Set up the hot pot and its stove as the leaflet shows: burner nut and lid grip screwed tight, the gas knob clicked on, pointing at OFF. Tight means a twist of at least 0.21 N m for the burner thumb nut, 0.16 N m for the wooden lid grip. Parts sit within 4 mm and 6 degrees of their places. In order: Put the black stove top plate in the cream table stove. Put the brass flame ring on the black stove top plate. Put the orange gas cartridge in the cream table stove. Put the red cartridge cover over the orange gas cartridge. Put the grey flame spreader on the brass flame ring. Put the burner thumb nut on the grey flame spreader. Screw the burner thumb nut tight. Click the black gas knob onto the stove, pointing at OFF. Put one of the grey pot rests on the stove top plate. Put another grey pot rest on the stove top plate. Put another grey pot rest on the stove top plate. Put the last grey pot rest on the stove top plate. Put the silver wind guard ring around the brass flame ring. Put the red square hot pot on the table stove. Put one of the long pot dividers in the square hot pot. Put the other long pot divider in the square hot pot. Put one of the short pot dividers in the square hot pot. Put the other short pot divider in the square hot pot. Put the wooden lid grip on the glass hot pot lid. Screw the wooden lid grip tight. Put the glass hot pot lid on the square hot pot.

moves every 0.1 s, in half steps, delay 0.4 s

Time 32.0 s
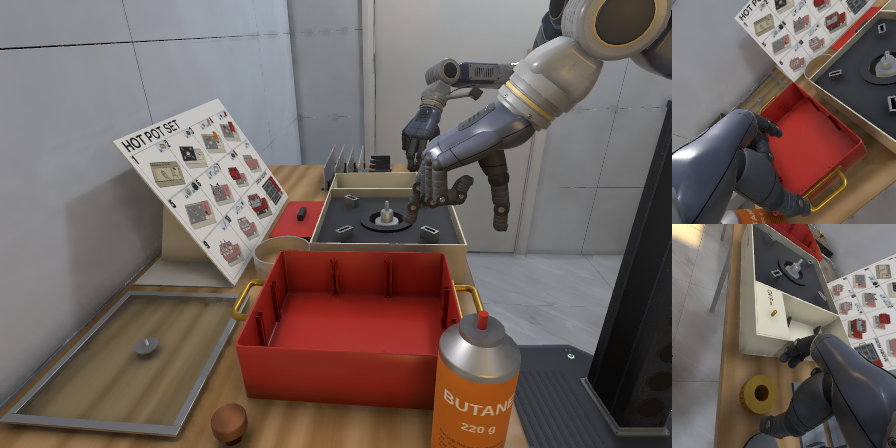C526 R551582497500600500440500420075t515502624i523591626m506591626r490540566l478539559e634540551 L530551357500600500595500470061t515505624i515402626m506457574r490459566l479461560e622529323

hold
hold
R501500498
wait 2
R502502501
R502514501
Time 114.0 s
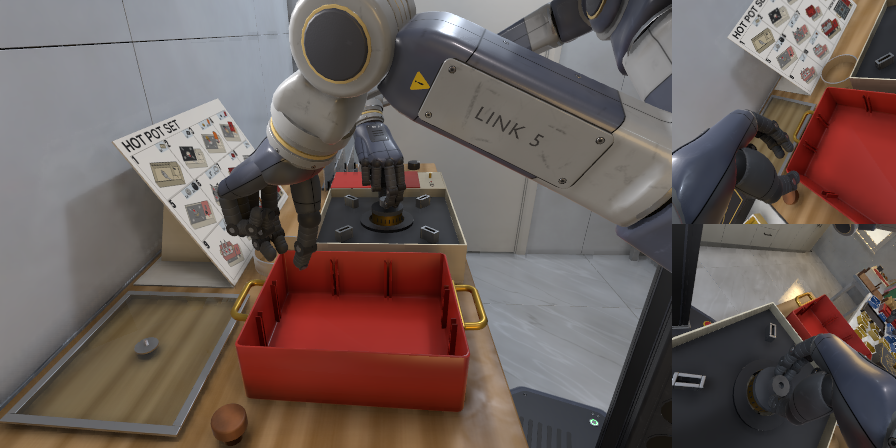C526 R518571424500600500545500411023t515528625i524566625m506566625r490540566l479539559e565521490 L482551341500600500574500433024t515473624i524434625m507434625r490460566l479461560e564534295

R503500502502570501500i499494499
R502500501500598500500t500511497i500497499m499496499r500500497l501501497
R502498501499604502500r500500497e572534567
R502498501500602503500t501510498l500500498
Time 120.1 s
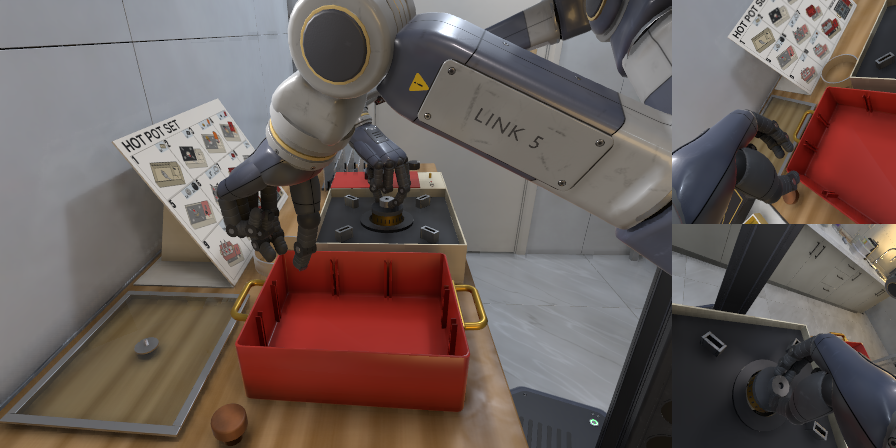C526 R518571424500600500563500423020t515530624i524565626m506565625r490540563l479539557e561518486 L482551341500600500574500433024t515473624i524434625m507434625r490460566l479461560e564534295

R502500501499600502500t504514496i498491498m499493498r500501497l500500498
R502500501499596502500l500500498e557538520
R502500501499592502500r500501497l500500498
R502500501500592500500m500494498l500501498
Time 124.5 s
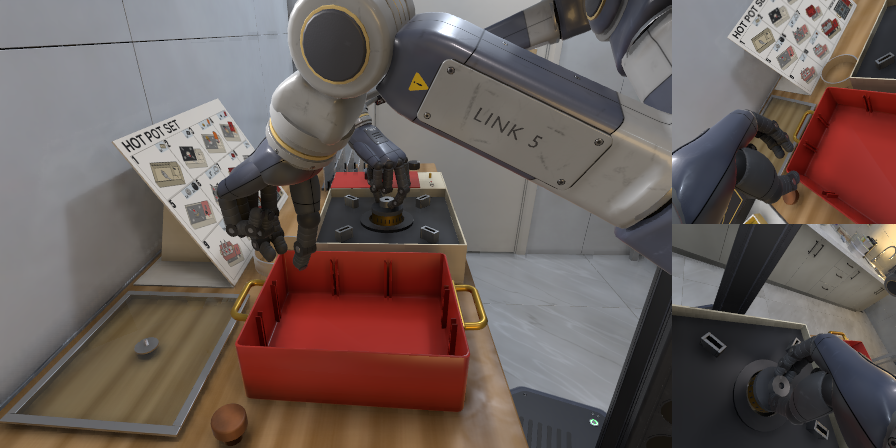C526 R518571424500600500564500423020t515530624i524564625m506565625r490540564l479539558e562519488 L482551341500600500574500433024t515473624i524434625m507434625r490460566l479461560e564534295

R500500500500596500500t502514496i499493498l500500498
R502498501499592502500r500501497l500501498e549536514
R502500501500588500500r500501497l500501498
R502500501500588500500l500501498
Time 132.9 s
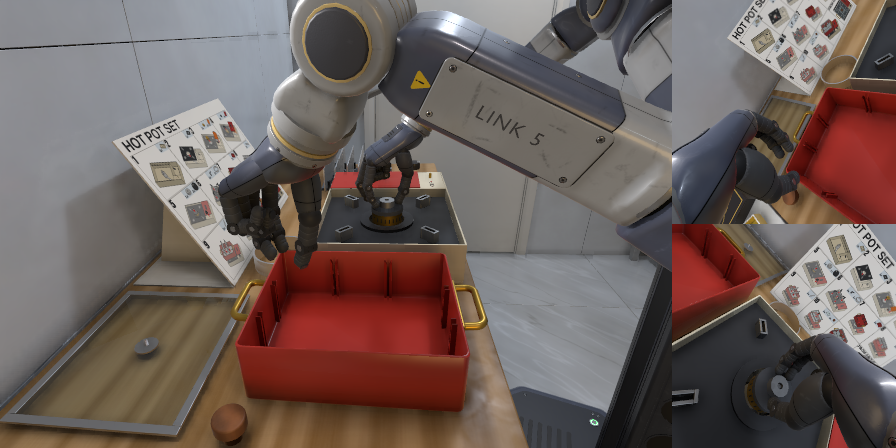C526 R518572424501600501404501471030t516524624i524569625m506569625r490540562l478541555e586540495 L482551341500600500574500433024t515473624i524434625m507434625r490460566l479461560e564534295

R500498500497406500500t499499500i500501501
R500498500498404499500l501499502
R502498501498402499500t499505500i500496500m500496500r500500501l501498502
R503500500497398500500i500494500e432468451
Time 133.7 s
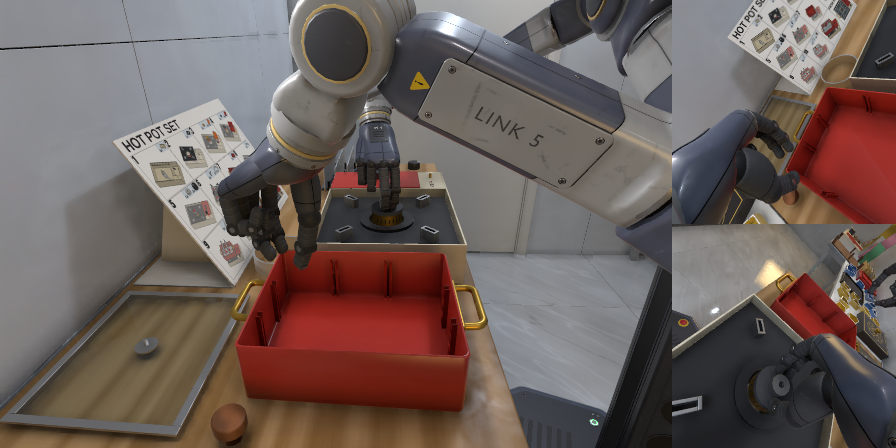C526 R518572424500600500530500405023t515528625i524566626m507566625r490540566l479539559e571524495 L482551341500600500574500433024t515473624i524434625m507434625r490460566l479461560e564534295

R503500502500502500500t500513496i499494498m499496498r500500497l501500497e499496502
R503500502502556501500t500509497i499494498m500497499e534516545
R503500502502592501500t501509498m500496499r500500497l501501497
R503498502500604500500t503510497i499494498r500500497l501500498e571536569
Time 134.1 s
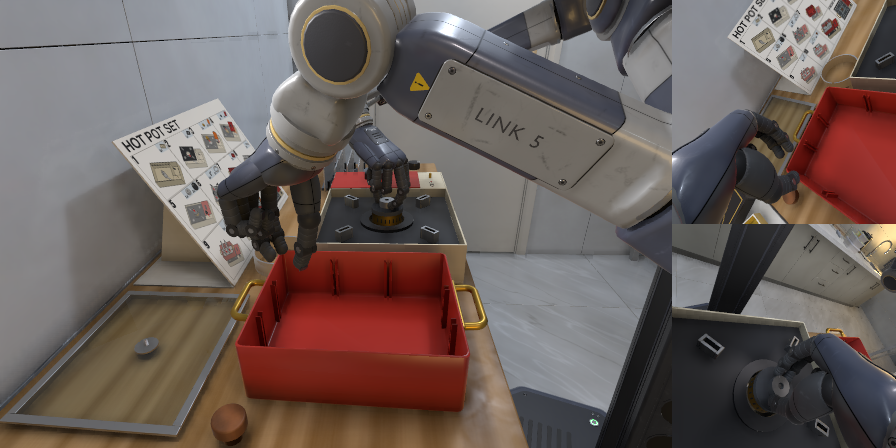C526 R518572424500600500572500430021t516529624i524565625m507565625r490540565l479539558e559518482 L482551341500600500574500433024t515473624i524434625m507434625r490460566l479461560e564534295

R502498501500604500500t503512497i499493498m500494498l500500498
R502500501499604502500t503513496i498492498r500500497l500500498e569526552
R503500500499602502500t503511497i498493498l500500498e567540531
R503500500499598502500t503512497r500500497l500501498e554546508
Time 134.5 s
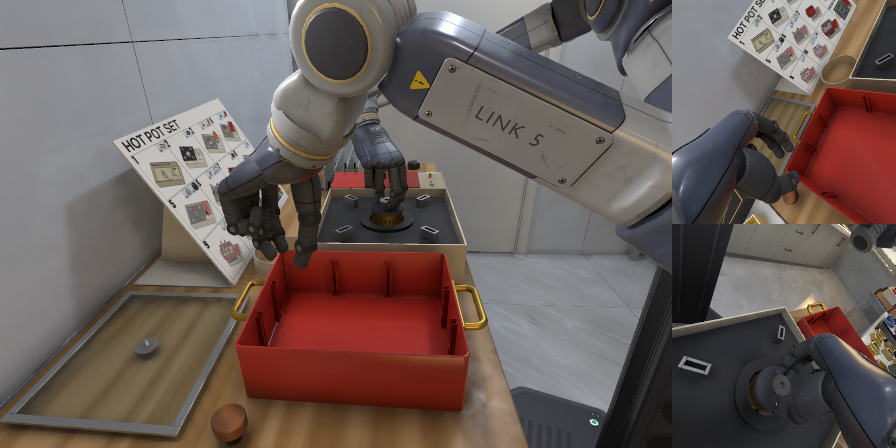C526 R518572425500600501512501401020t514530624i524565625m507565625r490540562l479540555e570524494 L482551341500600500574500433024t515473624i524434625m507434625r490460566l479461560e564534295

R502500501500594500500t503513497i499492498m499494498r500501497l500501498
R502500501500592500500
R500500500502594501500l500501499
R500500500502598501500r499501499l500501499
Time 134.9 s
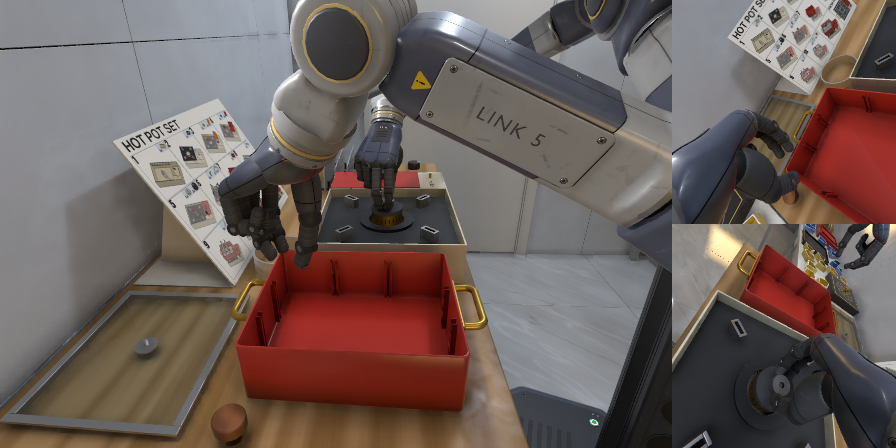C526 R518572424500600500447500415020t514530624i524565625m507565625r491540559l479540553e584532501 L482551341500600500574500433024t515473624i524434625m507434625r490460566l479461560e564534295

R499500502500602500500
R499500502500604500500
R500500503502606501500t504514496m500496498r500502499e443510422
R500500503503606500500
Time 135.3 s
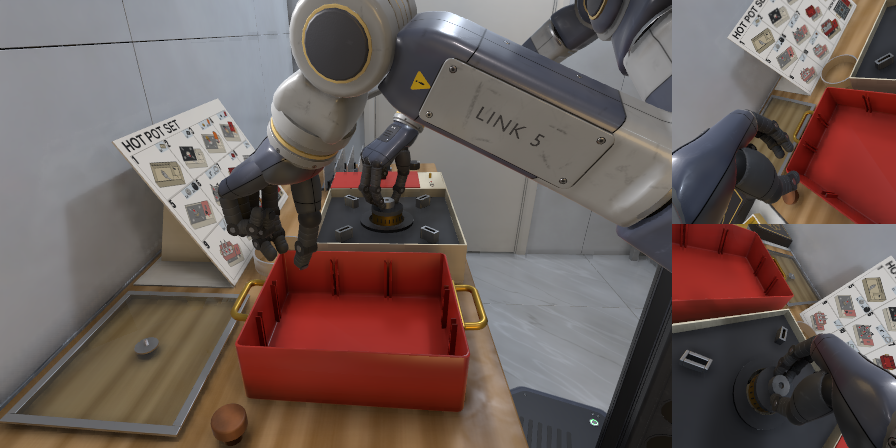C526 R519572424501600500402501480020t514530624i524564625m506564625r490541557l478541551e586541495 L482551341500600500574500433024t515473624i524434625m507434625r490460566l479461560e564534295

R500500503503602500500e445494414
R502500501503570500500
hold
R500500503502506501500
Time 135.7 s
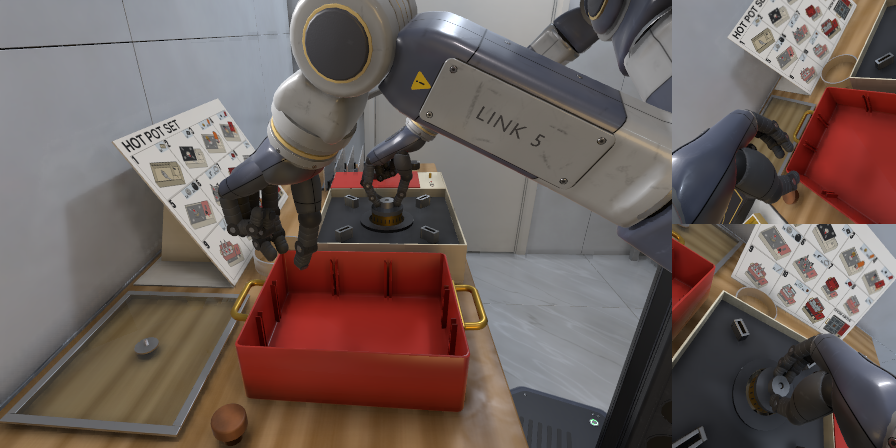C526 R518572424501600499418501557020t514529624i524564625m506563624r490543556l478542551e576545478 L482551341500600500574500433024t515473624i524434625m507434625r490460566l479461560e563534295

hold
hold
R500500503t504512497i498494499
Rt502505499i499498500m500499500
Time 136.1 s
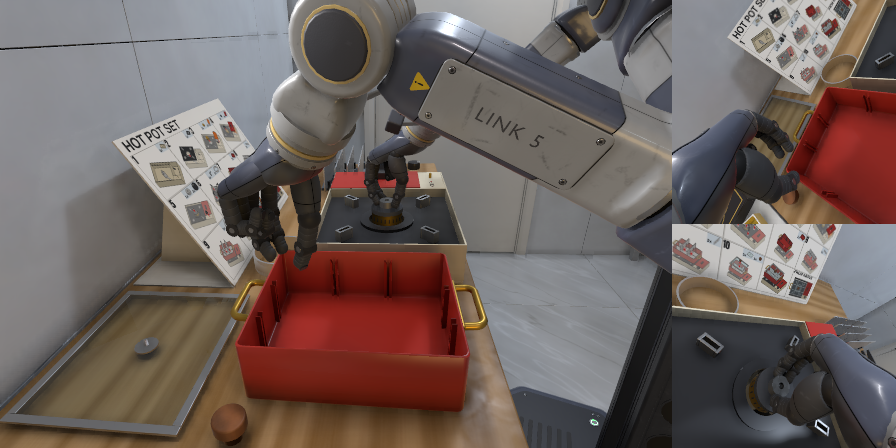C526 R518572424500600500432500573020t514529624i524564625m506564624r490543556l478542551e572545470 L482551341500600500574500433024t515473624i524434625m507434625r490460566l479461560e564534295

Rt500499500i500501500m500501500
Rt500498500i501502500m500502500
R500500503t500497500i501503500m500503500
Rt500497500i500504500m500504500
Rm500502500
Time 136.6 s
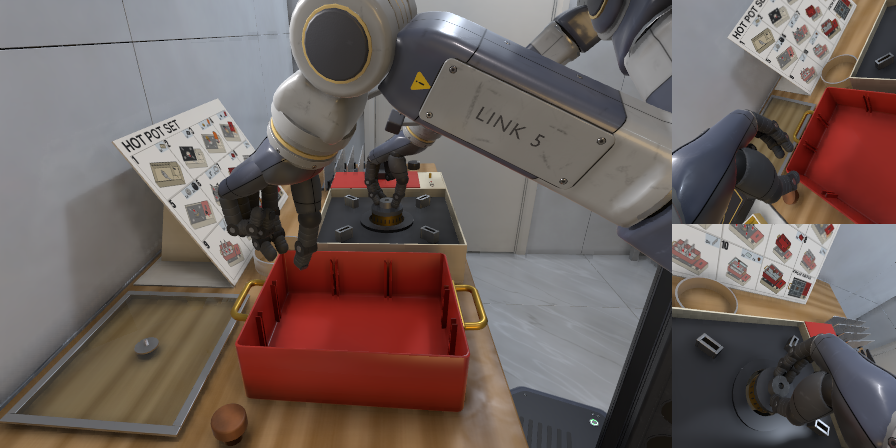C526 R518572424500600500432500573021t514529624i524564626m506564625r490543556l478542551e572545470 L482551341500600500574500433024t515473624i524434625m507434625r490460566l479461560e564534295

Rt500498500m500501500
R504500501500496500500
R503500500500464500500
R502500501500422500500e534500568
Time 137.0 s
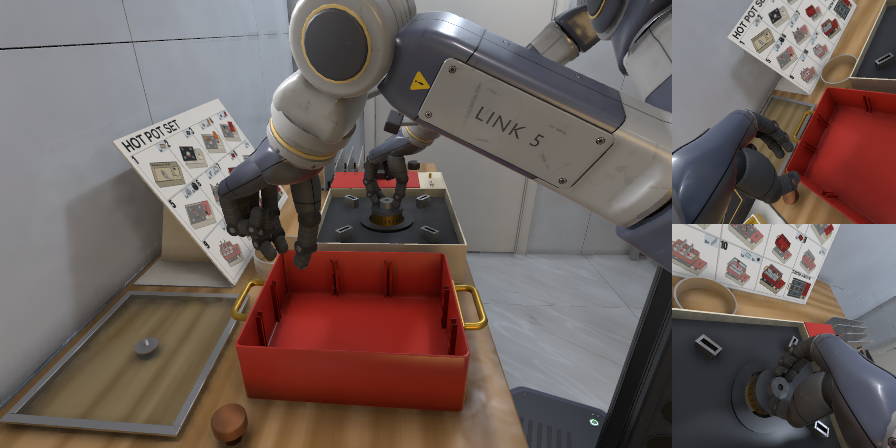C526 R518572424500600500432500573028t514525624i524568625m506567625r490543556l478542551e572544470 L482551341500600500574500433024t515473624i524434625m507434625r490460566l479461560e564534295

R503500502500400500500
R505500504500396500500e551488588
R504500501500396500500
R503500500500396500500
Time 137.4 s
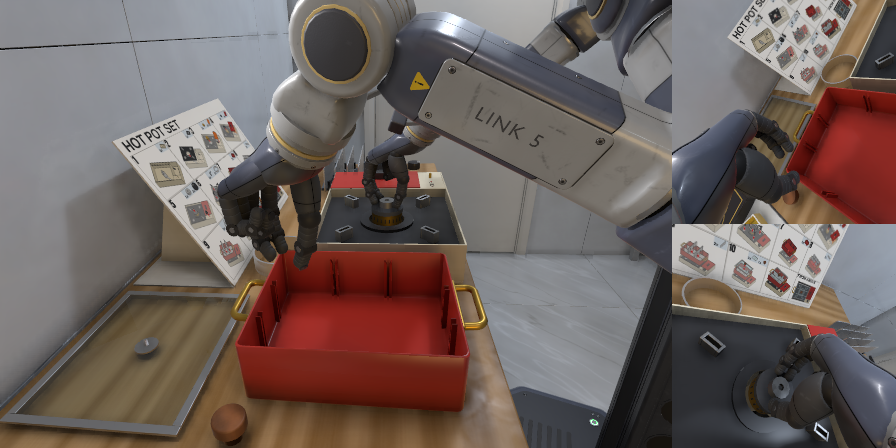C526 R518572424500600500413500550030t514524624i524569625m506568625r490543556l478542551e576545477 L482551341500600500574500433024t515473624i524434625m507434625r490460566l479461560e564534295

R503500500498398499500e521454566
R504502501498402499500
R503502502498406499500i501500500
R503502502498408499500
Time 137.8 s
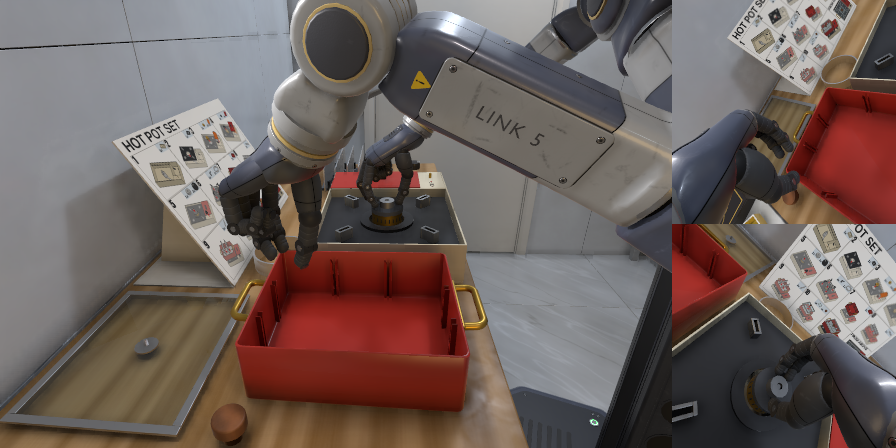C526 R518572424500600501401501483030t514524624i524569625m506568625r490543556l478542551e585540495 L482551342500600500574500433024t515473624i524434625m507434625r490460566l479461560e564534295

R502500501497408500500
R502500501497404500500t500501500
R503500500500400500500t501506500i499496500m500497501r500497510l501497509
R503500500500398500500i499495500
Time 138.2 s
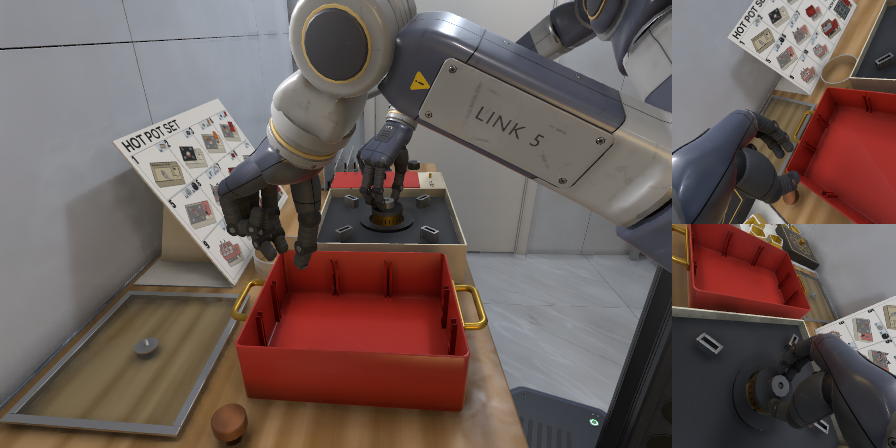C526 R518572424500600501446501416030t514523624i524568625m506568625r490543556l478542551e583530503 L482551341500600500574500433024t515473624i524434625m507434625r490460566l479461560e564534295

R503500500498396499500t501505500m500496500e424462438
R502500501500394500500t500501500i500499500m500499500
R502500501500408500500t500505498i499498499m500497498l500501500
R503500500501450498500t499510497i499495499m500495498r500500497l500500498
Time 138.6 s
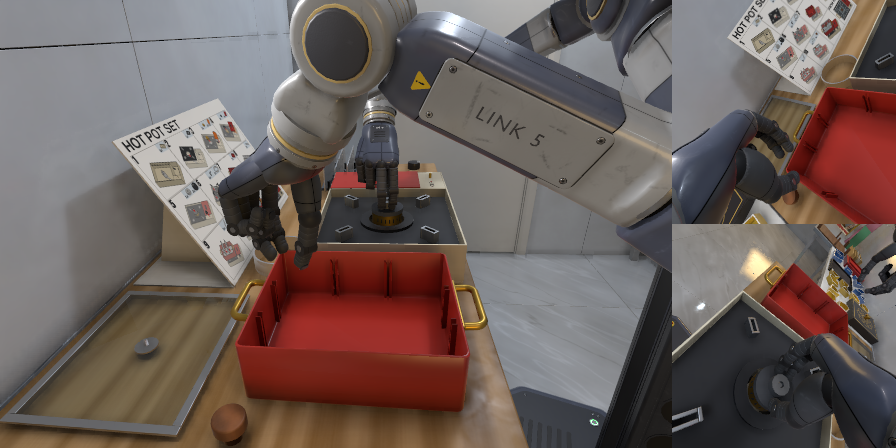C526 R518572425499600501508501400026t514526624i524567625m506567625r490541560l479539555e571525495 L482551341500600500574500433024t515473624i524434625m507434625r490460566l479461560e564534295

R504500501500498500500t499514496i499494498m500494497l501500497
R504500501500550500500m500494498l501500497e530514540
R503500502500588500500i499494498r500500497l501501497
R502500501500602500500t500512497i499495499e570534570
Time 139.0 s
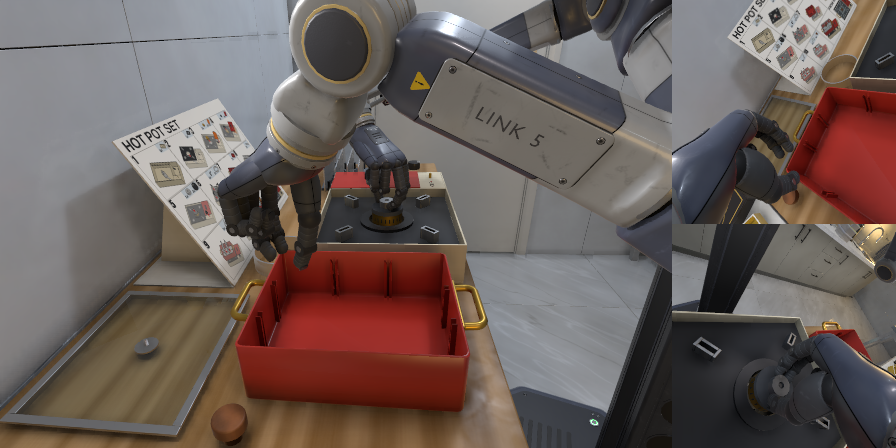C526 R518572424500600500571500430022t517529624i524566625m506565625r490540566l479539559e559518482 L482551341500600500574500433024t515473624i524434625m507434625r490460566l479461560e564534295

R502500501500604500500t501512497m500493498r500500497l500500498
R500500500500604500500t502512497r500500497l500500498
R500500500500602500500l500500498e564540531
R500500500499598502500r500501497l500501498
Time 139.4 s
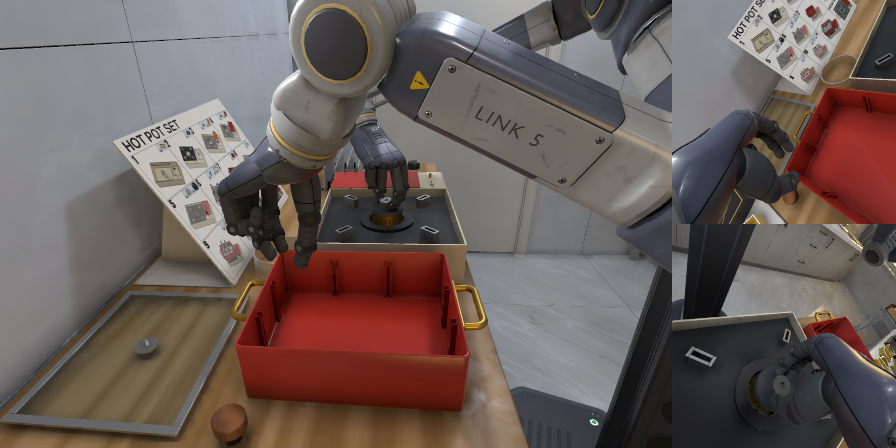C526 R518572425500600500534500406020t514530624i524564625m506566625r490540562l479539556e570523494 L482551342500600500574500433024t515473624i524434625m507434625r490460566l479461560e564534295

R502502501500594500500l500501498e540538500
R500502503500592500500
R499502502502594501500
R499502502502598501500t501513496r499501499l500501499
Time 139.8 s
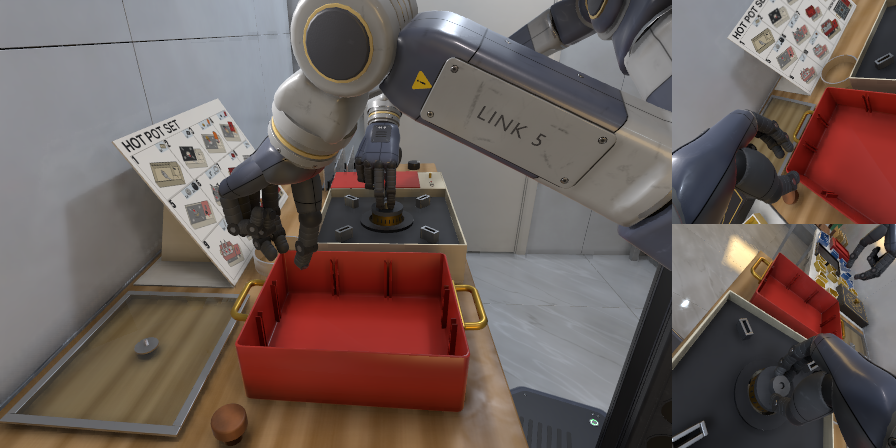C526 R519572424500600501457501410020t515530624i524564625m507565625r490540559l479540553e584531502 L482551341500600500574500433024t515473624i524434625m507434625r490460566l479461560e564534295

R499500502500602500500
R499500504500606500500e460528427
R499502504503606500500t502514496r500502499e443508427
R499502504503606500500e437498418
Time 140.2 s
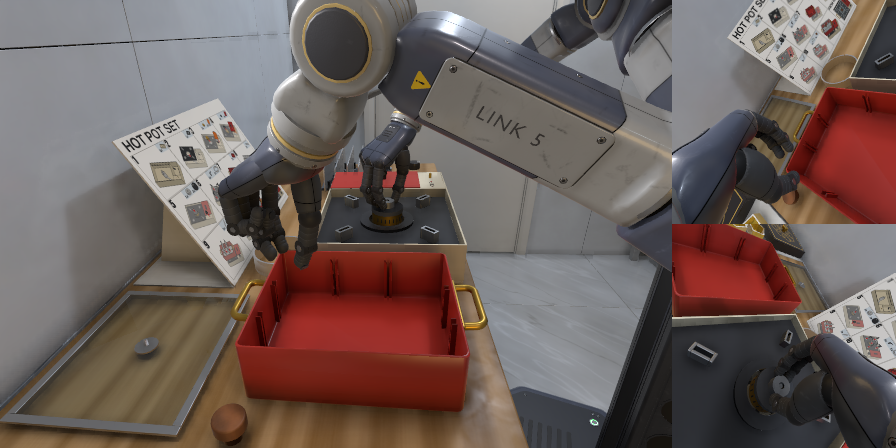C526 R519572424500600500408500460020t515529624i524564625m507565625r490541557l479540552e587541495 L482551341500600500574500433024t515473624i524434625m507434625r490460566l479461560e564534295

R499500504503604500500t502513497i500497499m499495498r500501500
R502500504503574500500t501506499i500499500m500498500
R502500504503530500500t501500500i500501500m500501500r500499500
Rt501498500i500502500m500502500r500499500
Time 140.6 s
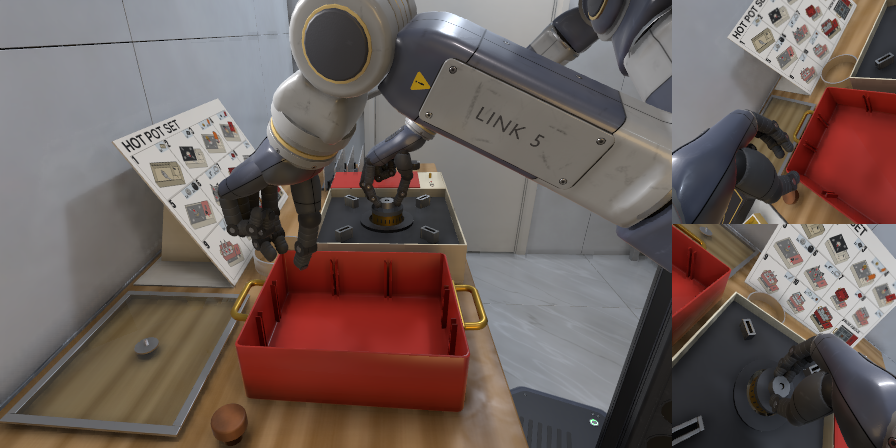C526 R518572424500600499407501537020t514529624i524563625m507564625r490542556l478541551e576544479 L482551341500600500574500433024t515473624i524434625m507434625r490460566l479461560e563534295

R504502505501502498500t501497500i500504500m500503500
R503502502t500497500i500504500m500504500
hold
hold
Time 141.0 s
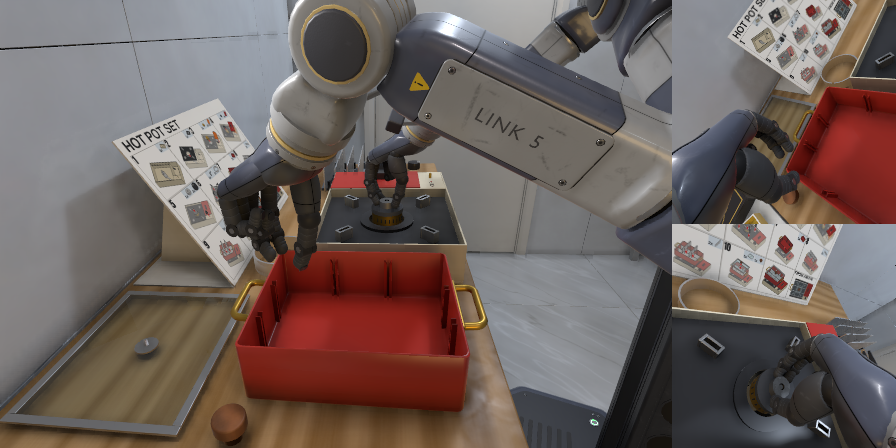C526 R518572424500600500431500573022t514527624i524564625m506565625r490542556l478541551e572545470 L482551341500600500574500433024t515473624i524434625m507434625r490460566l479461560e563534295

R503500500501498498500t499499500i500501500
R503502500500466500500e510496530
R503502500500424500500t499499499
R506502502500402500500e546496585
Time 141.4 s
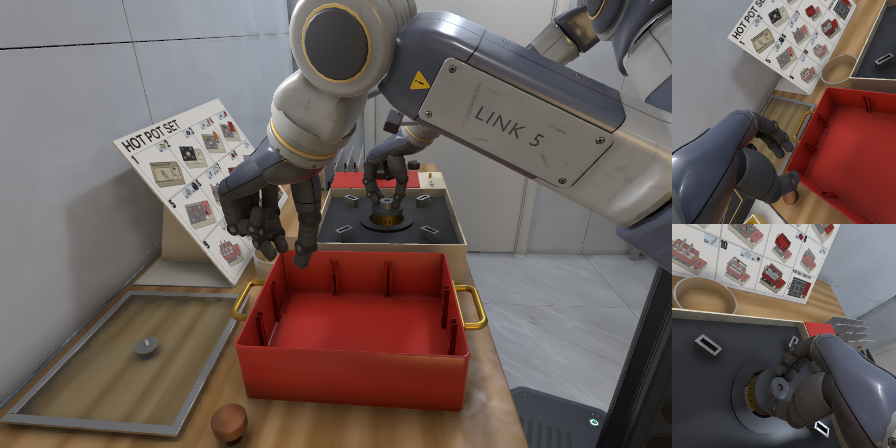C526 R518572424500600500432500573029t514525624i524568625m506569625r490542556l478541551e572545470 L482551341500600500574500433024t515473624i524434625m507434625r490460566l479461560e564534295

R506502502500396500500
R504500501500394500500e547478583
R504502498500394500500t501500500r500498510l501498509
R504502498500400500500t502506500i500498500m500497499r500499509l501498508
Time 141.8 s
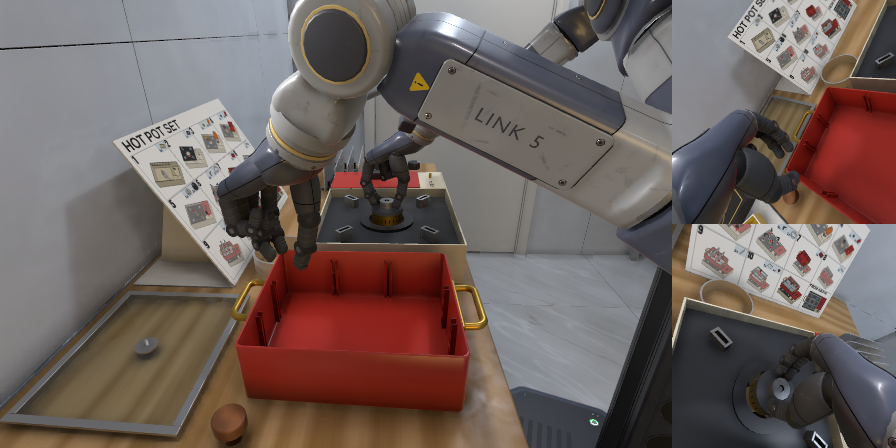C526 R518572424501600500410500543030t515524624i524568625m506569625r490542556l478541551e578544482 L482551341500600500574500433024t515473624i524434625m507434625r490460566l479461560e564534295

R504502501498406499500t502511498i499496499m500495498r500500504l501499504e507450550
R504502501498408499500t502513498i499495499m500494498r500500497l500500498
R503502502498408499500t500496501i500503501m500503501r500500502l500500502
R502500501498408499500t499494502i501505502m500505502r500500502l500500502
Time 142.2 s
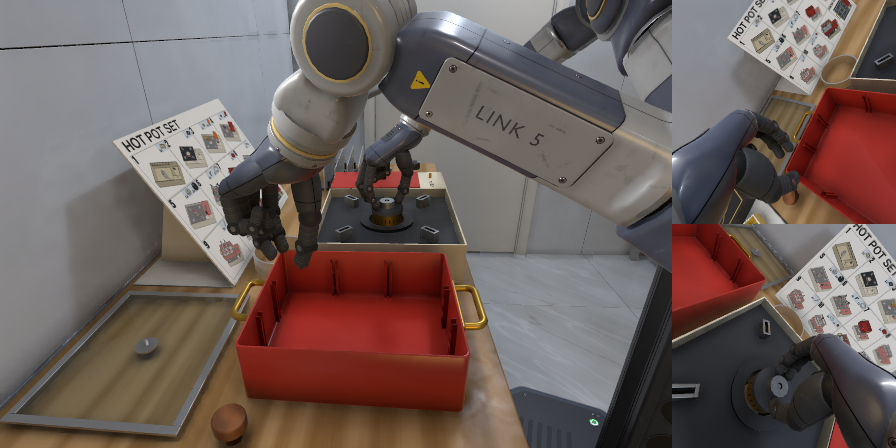C526 R518572424500600501410501457029t514524623i524568625m506569625r490540563l479539557e586537498 L482551341500600500574500433024t515473624i524434625m507434625r490460566l479461560e564534295

R502500501498406499500t498492502m500505502r500500502l500500503
R503502500498400499500t499502501i501498501m500497501r500500502
R503502500500396500500t500507500i501494500m500495500
R506502499500396500500t500509499i500493499m500494499e426466439
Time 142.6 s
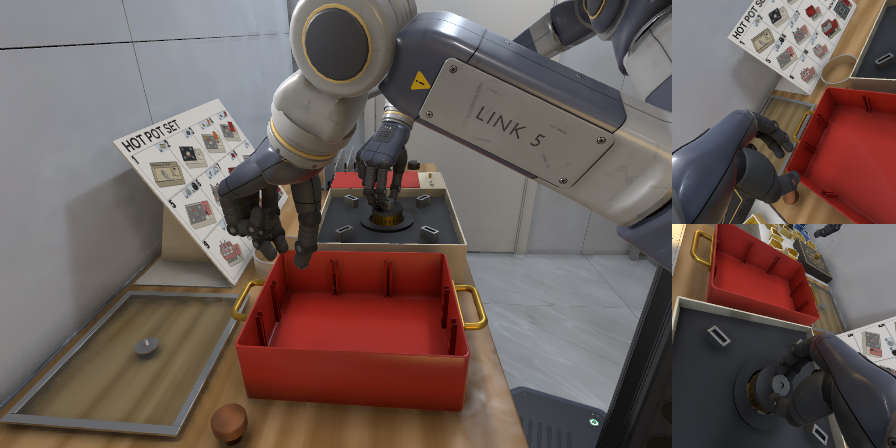C526 R518572425500600501451501413024t516528624i523567625m506567624r490540563l479539558e582528503 L482551341500600500574500433024t515473624i524434625m507434625r490460566l479461560e564534295

R504504501500396500500t500507499i500497499m500494499
R503502500500402500500t499504499i499497499m500498499
R503502500501438498500t499509498i499494499m500496499r500500498l500500499
R503502500501484498500t499514496i499492498m500494497r500500497l501500497
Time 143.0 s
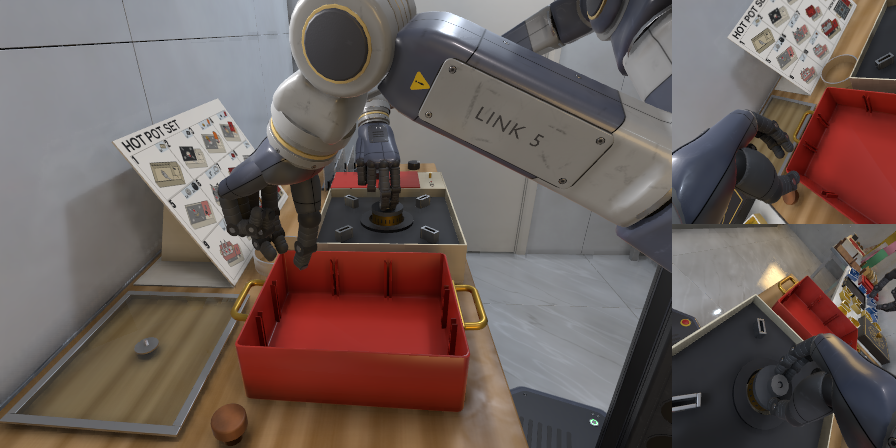C526 R518572424499600500533500406023t516528625i524565626m506566626r490540566l479539559e568522493 L482551341500600500574500433024t515473624i524434625m507434625r490460566l479461560e564534295

R504502501500540500500t499516495i499491497m500493497e522512531
R503502502500584500500t499516495r500500497
R503502502500600500500i499492498r500500497l500500498e569536572
R503502500499604502500t503515496m499491497l500500498
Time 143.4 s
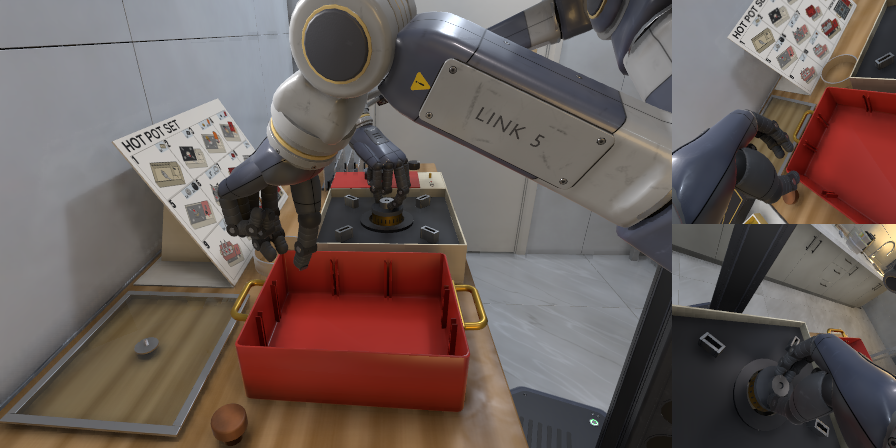C526 R518572424500600500571500430021t517529625i524565626m506565625r490540565l479539558e559518483 L482551341500600500574500433024t515473624i524434625m507434625r490460566l479461560e564534295

R500502500499604502500r500500497l500500498e571526556
R500502500498602499500r500500497l500501498
R500502500498596499500e557540518
R500504500499594502500m500492497r500501498l500501498
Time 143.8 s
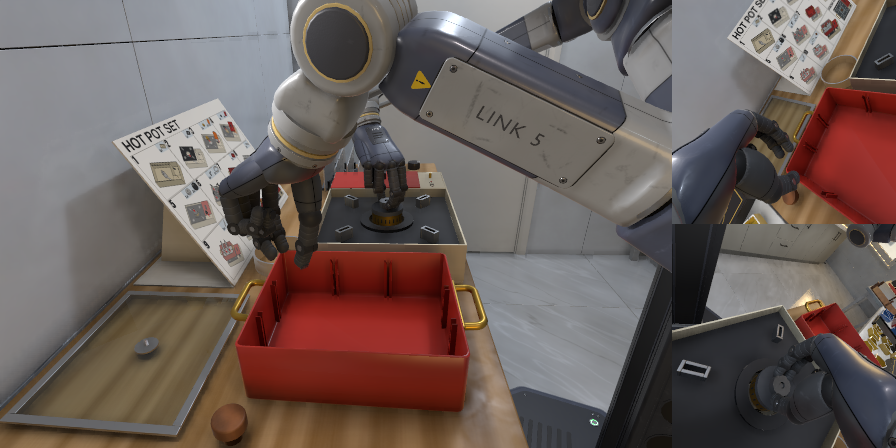C526 R519572425500600501509501400019t513530624i524563625m507566625r490540561l479540555e573525497 L482551342500600500574500433024t515473624i524434625m507434625r490460566l479461560e564534295

R499504502502592501500
R499504502502592501500
R499504502500594503500t504515495r499501498l500501498
R499504502499600502500
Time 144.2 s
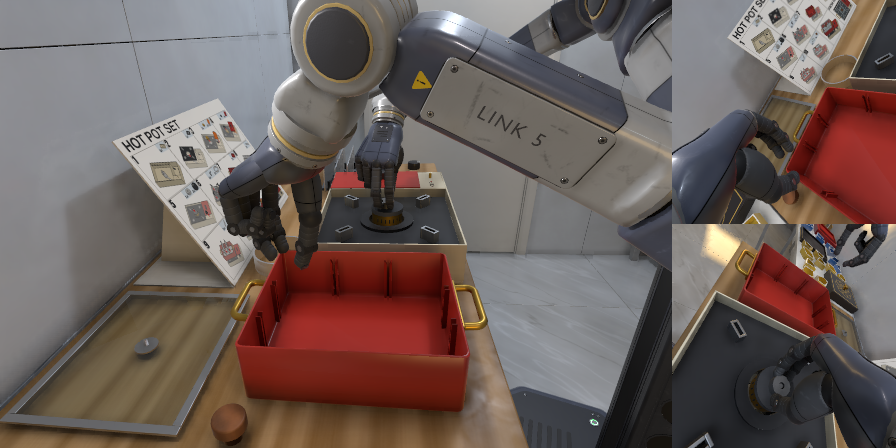C526 R519572424500600500439501421019t513530624i525563625m506565625r490540558l479540553e585531502 L482551341500600500574500433024t515473624i524434625m507434625r490460566l479461560e564534295

R498502503500606500500
R499502504502608501500t506516496i498495499r500502499e453524420
R501502506502606501500e442504421
R501502506503606500500t508516496
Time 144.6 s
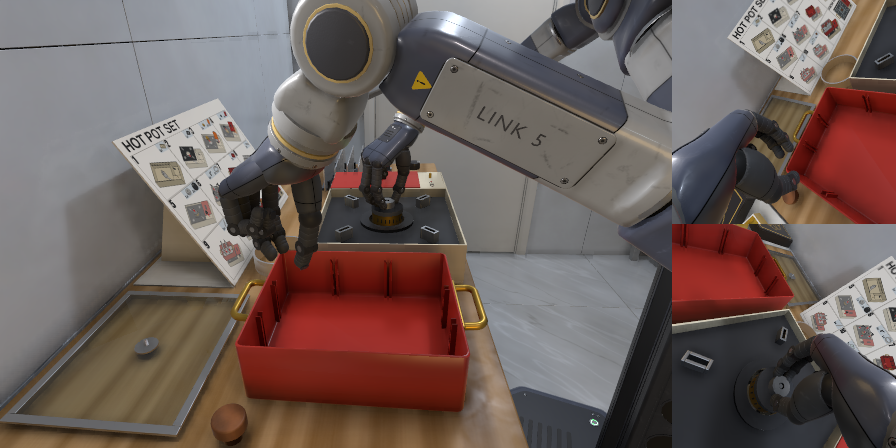C526 R519572424501600500402501480019t513529624i525562625m507565625r490541556l478541551e585541494 L482551341500600500574500433024t515473624i524434625m507434625r490460566l479461560e564534295

R501502506503592500500
R504502505502550501500t510517496
R504502505502516501500
Rt512517495i498495498
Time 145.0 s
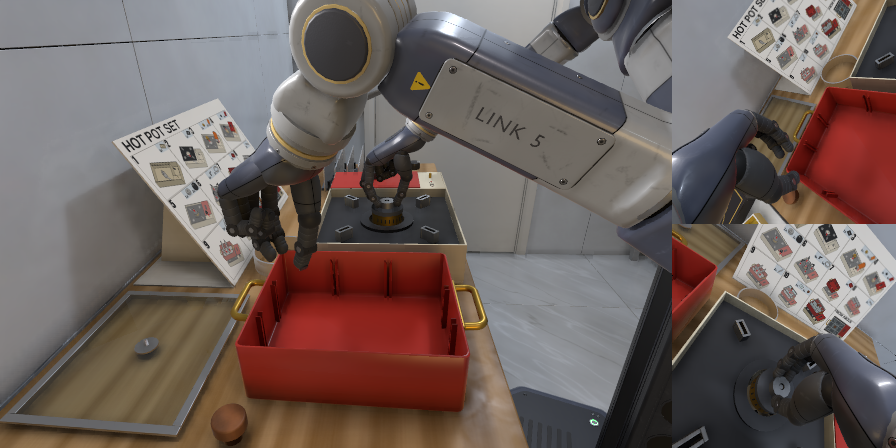C526 R518572424500600499412501547020t511529624i524562625m507565625r490543556l478542551e574544476 L482551341500600500574500433024t515473624i524434625m507434625r490460566l479461560e563534295

hold
R500500500500500500500t511517495i498493498m499495499
hold
hold
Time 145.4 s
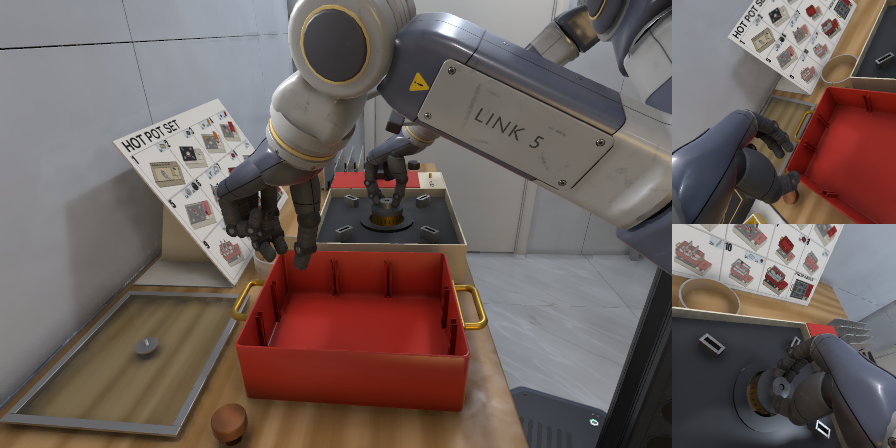C526 R518572424500600500431500572019t511529624i524563626m506564625r490543556l478542551e572544471 L482551341500600500574500433024t515473624i524434625m507434625r490460566l479461560e563534295

hold
Rt507512497i499494498m500498499
R500500500500502500500t502503500i500498500m500499500
R499502502t500499500i500501500m500501500
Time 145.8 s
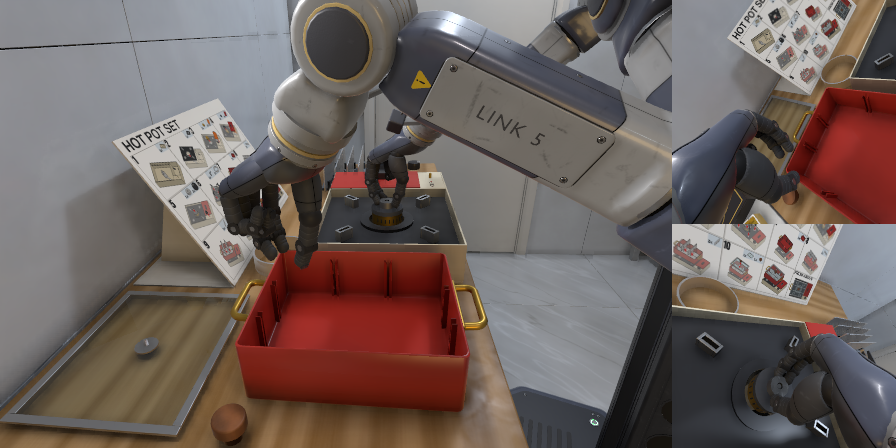C526 R519572424500600500430500572019t513529624i523564626m506562625r490543556l478542551e572544471 L482551341500600500574500433024t515473624i524434625m507434625r490460566l479461560e563534295

R499502502501502498500t500498500i500502500m500502500
R502502501t501497500i500504500m500504500
R503502500500502500500t502496500i500506500m500505500
Rt503495500i500507500m500506500r500499502l500499501
Rt504495500i500507500r500498506l501498505
Rt504496500r500498505l500498504
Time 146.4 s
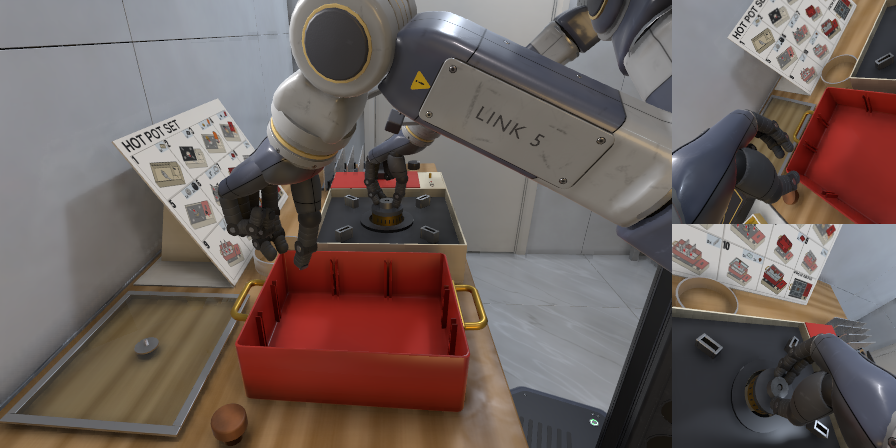C526 R518572424501600500431500573023t511526625i523565626m506564625r490543556l478542551e572544470 L482551341500600500574500433024t515473624i524434625m507434625r490460566l479461560e564534295

Rr500498504l501499506
R503502500500492500500i500499500m501501501r500499505
R503502500500462500500t502499500i500498500l501500504
R503502502500436500500r500501503l500500502e530500557
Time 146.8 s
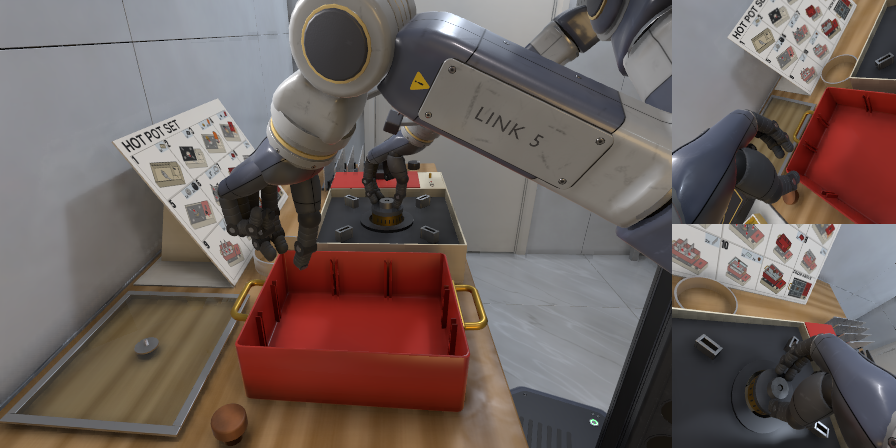C526 R518572424500600500432500573033t514523624i523572625m506570625r490541559l478540553e572544470 L482551341500600500574500433024t515473624i524434625m507434625r490460566l479461560e564534295

R505502504500424500500t499504499i500498499m500499499r500500501
R504502501500420500500t498510498i500495499m500497499r500500498l500500498e538494569
R503502500500420500500t499514497i499493498m500495498r500500497
R504500501500428500500t499512498m500495499
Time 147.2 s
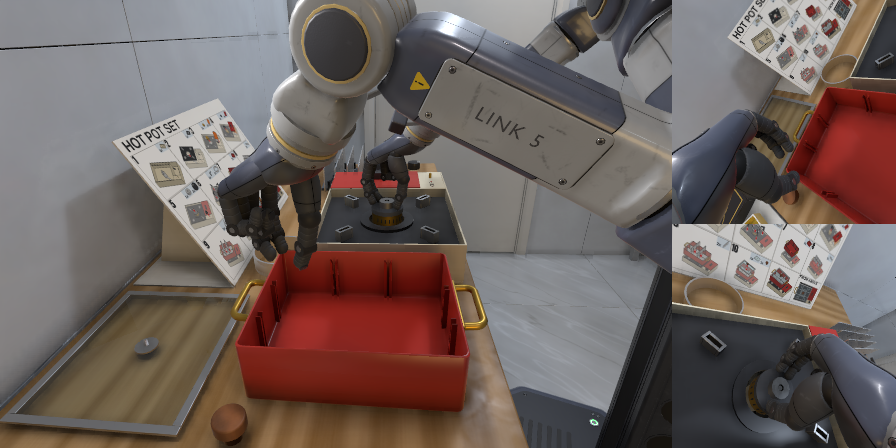C526 R518572424501600500419500558035t517522624i523572626m506570625r490540565l479539558e575544477 L482551341500600500574500433024t515473624i524434625m507434625r490460566l479461560e564534295

R503500502499458502500t498509498i499494499r500500497l501501498
Rt497505499i500493499m500500501r500500497l501501498
Rt495496501i501498500m500505502l501501498
Rt495498500i501495499m500503501r500501499l500500498
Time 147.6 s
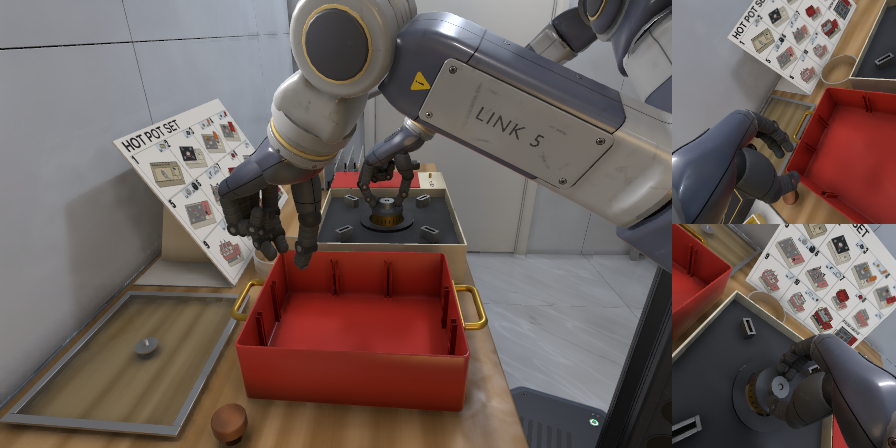C526 R518572424501600501400501497027t518528623i523573625m506565623r490540562l478539557e583543490 L482551341500600500574500433024t515473624i524434625m507434625r490460566l479461560e564534295

R502500504t497511497i500490498m500496498l500500499
Rt502527491i498483496m499488495
Rt504535485i497479494m499485493r499501498l500501499
R503500502502504501500t504533486m499489496l500501498e494494501
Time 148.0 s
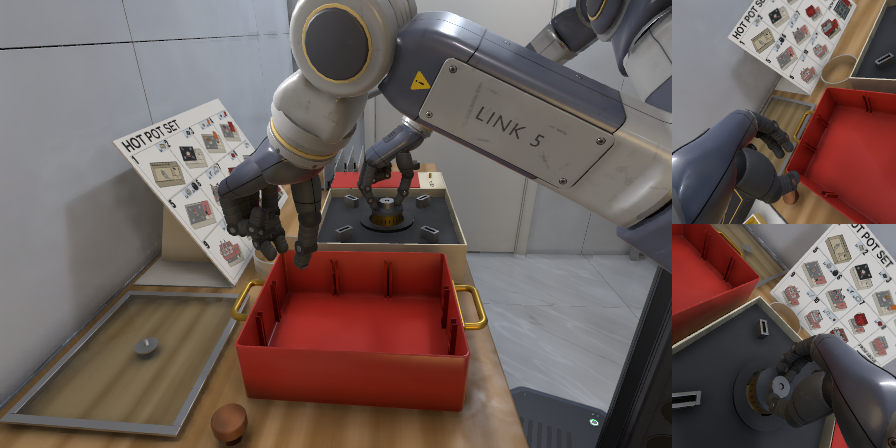C526 R518572424500600500400500491029t518527624i524573625m506567625r490540560l479540555e584543491 L482551341500600500574500433024t515473624i524434625m507434625r490460566l479461560e564534295

R502500501500522500500t504534485i497476493m500488495r500501497
R500500503501540498500t504533486r500501498l500500498
R500500503501548498500
R502500501500548500500t507533485r500501499
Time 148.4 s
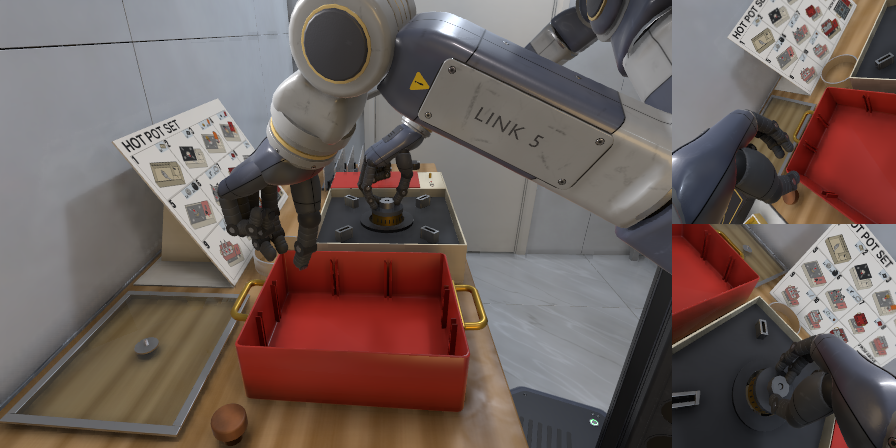C526 R518572424499600500400499492023t515530623i524573626m505562623r490542558l478541553e584542492 L482551341500600500574500433024t515473624i524434625m507434625r490460566l479461560e564534295

R500500503500550500500e472502461
R502500504501546498500t512533485
R503500502501526498500
R503500502t516534485l500501500
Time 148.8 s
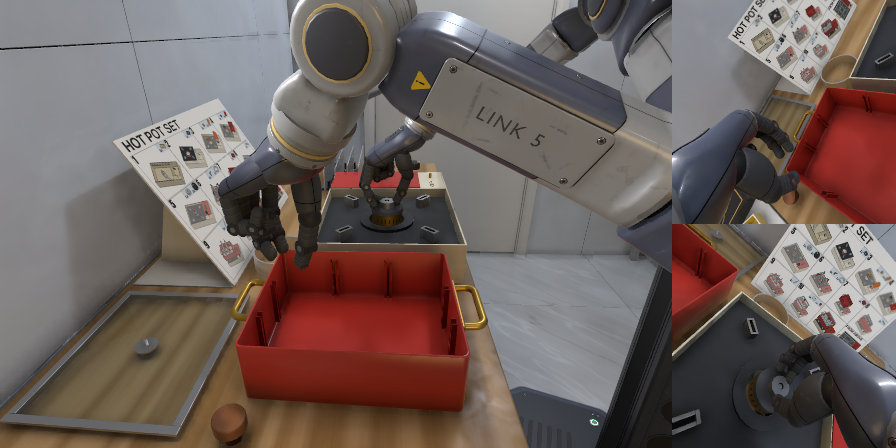C526 R518572424500600500402500521022t510530623i526571625m506563623r490542557l478541551e580545484 L482551341500600500574500433024t515473624i524434625m507434625r490460566l479461560e564534295

hold
hold
R503500502501522498500t518534484m499486494
R503500502501542498500
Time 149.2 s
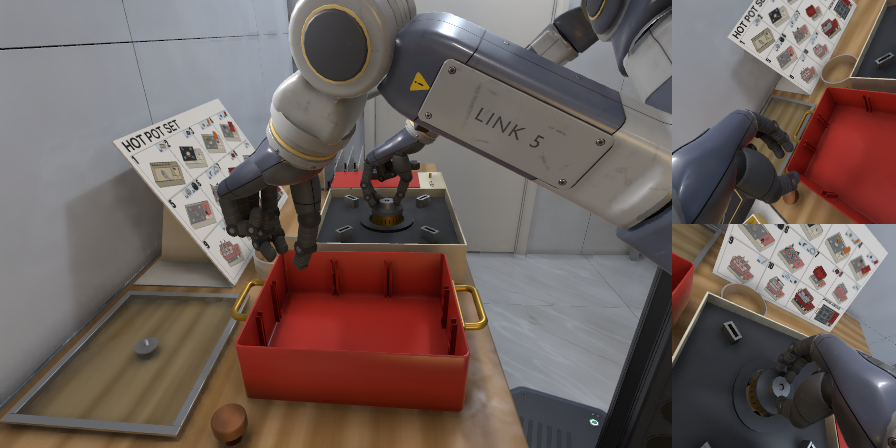C526 R518572424500600500410500544022t507530622i526571625m507563623r490543556l478541551e577545479 L482551341500600500574500433024t515473624i524434625m507434625r490460566l479461560e563534295

R503500500500546500500t518534484i494476492m499488495
R503500500500544500500t515526490i495482495m499491496
R499500494498528499500t505508498i499493499m500501500
Rt498498500i502501500m501505501
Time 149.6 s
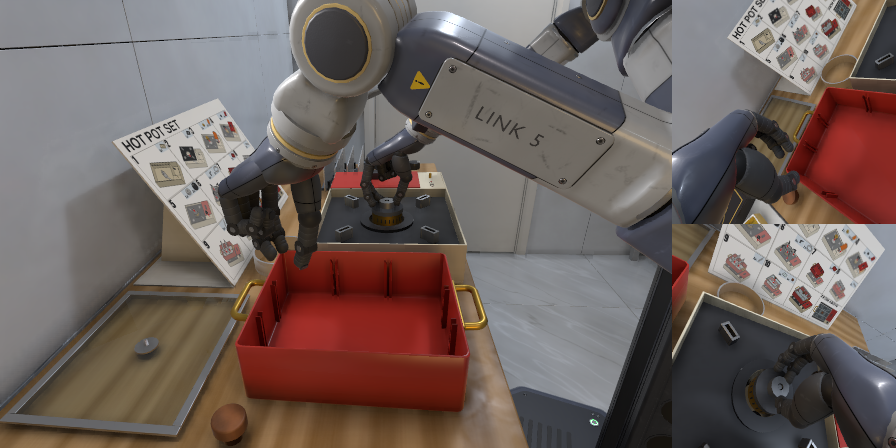C526 R518572424500600500415500553022t508530623i527572626m507562623r490543556l478542551e575545475 L482551342500600500574500433024t515473624i524434625m507434625r490460566l479461560e564534295

R495500494t499496501i502503500m501507502
Rt500495500i502504500m500507501
Rt502496500i501505500m500505501
R501500498500498500500t502497500i501504500
